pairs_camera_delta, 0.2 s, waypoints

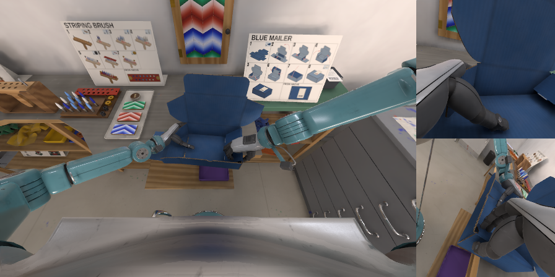R 112 73 521, 0 55 84, -98 -18 12, 32, tips 16 25 124, 21 69 124, 4 75 125. L -70 -10 621, 86 23 45, -5 93 -37, 87, tips 18 4 125, 21 -98 125, 4 -97 125. Base. Head 0 57. Camera 539, 0 -54 -84

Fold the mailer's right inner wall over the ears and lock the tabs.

R: position x=-1 y=+0 z=+8 rotation rx=+0.5 ry=+1.0 rz=-3.0 grip=-15 thumb thumb_x=-1 thumb_y=+5 thumb_z=-1 index index_x=+0 index_y=+0 index_z=+0 middle middle_x=+0 middle_y=+0 middle_z=+0 | L: position x=+0 y=+8 z=+7 rotation rx=+2.0 ry=-0.8 rz=+0.8 grip=-3 thumb thumb_x=-26 thumb_y=-1 thumb_z=-4 index index_x=+0 index_y=+2 index_z=+1 middle middle_x=+0 middle_y=+0 middle_z=+0 | base forward=+0 left=+0 turn_left=+0.0 | head pan=+0.1 tilt=-0.1
